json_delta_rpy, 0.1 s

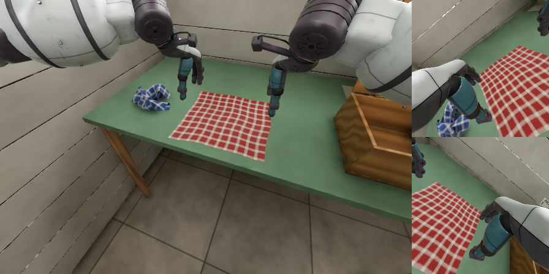R 733 -43 152, 0 -1 -100, 100 1 0, 90, tips 21 3 154, 30 113 154, 6 113 154. L 750 235 141, -1 0 -100, -99 11 1, 92, tips 22 -2 154, 30 -114 155, 6 -115 155. Base. Camera 253 24 441, 66 21 -72, 30 -95 0

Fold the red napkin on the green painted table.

{"right": {"position": {"x": 8.5, "y": 1.8, "z": -19.2}, "rotation": {"roll": 0.1, "pitch": -0.2, "yaw": -0.6}, "grip": 0.71, "thumb": {"thumb_x": 0.2, "thumb_y": 1.4, "thumb_z": 0.1}, "middle": {"middle_x": 0.0, "middle_y": -1.0, "middle_z": 0.0}}, "left": {"position": {"x": 7.6, "y": -0.5, "z": -19.5}, "rotation": {"roll": 0.2, "pitch": 0.0, "yaw": 1.1}, "grip": 0.73, "thumb": {"thumb_x": 0.2, "thumb_y": 0.9, "thumb_z": 0.1}, "index": {"index_x": 0.0, "index_y": 1.3, "index_z": 0.0}, "middle": {"middle_x": 0.0, "middle_y": 1.4, "middle_z": 0.0}}}
